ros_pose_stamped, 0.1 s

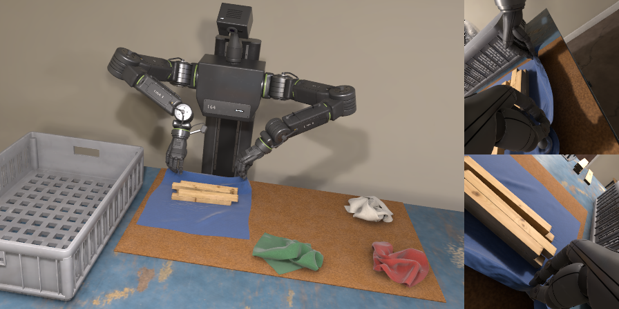R 489 -110 45, -11 0 -99, 99 0 -11, 0, tips 12 36 104, 18 44 106, 2 41 106, -10 38 102, -23 40 91. L 467 116 56, -4 0 -100, -31 95 1, 0, tips 15 -47 100, 17 -54 104, 4 -35 103, -11 -43 102, -23 -45 91. Base. Camera 1961 168 807, -91 -6 -41, -11 99 10
right_pose: {position: {x: 0.4887, y: -0.1104, z: 0.0447}, orientation: {x: -0.707, y: -0.705, z: 0.038, w: 0.039}}
right_gripper: {position: 0.0000}
right_thumb: {thumb_x: 0.0123, thumb_y: 0.0362, thumb_z: 0.1043}
right_index: {index_x: 0.0183, index_y: 0.0437, index_z: 0.1059}
right_middle: {middle_x: 0.0016, middle_y: 0.0405, middle_z: 0.1057}
right_ring: {ring_x: -0.0103, ring_y: 0.0384, ring_z: 0.1019}
right_little: {little_x: -0.0228, little_y: 0.0397, little_z: 0.0914}
left_pose: {position: {x: 0.4668, y: 0.1161, z: 0.0559}, orientation: {x: 0.155, y: -0.988, z: -0.003, w: 0.019}}
left_gripper: {position: 0.0000}
left_thumb: {thumb_x: 0.0151, thumb_y: -0.0470, thumb_z: 0.0996}
left_index: {index_x: 0.0175, index_y: -0.0537, index_z: 0.1044}
left_middle: {middle_x: 0.0039, middle_y: -0.0352, middle_z: 0.1032}
left_ring: {ring_x: -0.0105, ring_y: -0.0432, ring_z: 0.1017}
left_little: {little_x: -0.0229, little_y: -0.0451, little_z: 0.0914}
base: {forward: 0.0000, left: 0.0000, turn_left: 0.000}

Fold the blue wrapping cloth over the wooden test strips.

right_pose: {position: {x: 0.4964, y: -0.1104, z: 0.0553}, orientation: {x: -0.706, y: -0.703, z: 0.061, w: 0.061}}
right_thumb: {thumb_x: 0.0156, thumb_y: 0.0578, thumb_z: 0.0943}
right_index: {index_x: 0.0161, index_y: 0.0283, index_z: 0.0988}
right_middle: {middle_x: 0.0037, middle_y: 0.0327, middle_z: 0.1016}
right_little: {little_x: -0.0234, little_y: 0.0404, little_z: 0.0922}
left_pose: {position: {x: 0.4783, y: 0.1155, z: 0.0708}, orientation: {x: 0.155, y: -0.987, z: -0.008, w: 0.050}}
left_thumb: {thumb_x: 0.0154, thumb_y: -0.0538, thumb_z: 0.0958}
left_index: {index_x: 0.0167, index_y: -0.0467, index_z: 0.1023}
left_middle: {middle_x: 0.0040, middle_y: -0.0340, middle_z: 0.1026}
left_ring: {ring_x: -0.0105, ring_y: -0.0440, ring_z: 0.1018}
left_little: {little_x: -0.0228, little_y: -0.0450, little_z: 0.0914}
base: {forward: -0.0002, left: -0.0001, turn_left: 0.000}
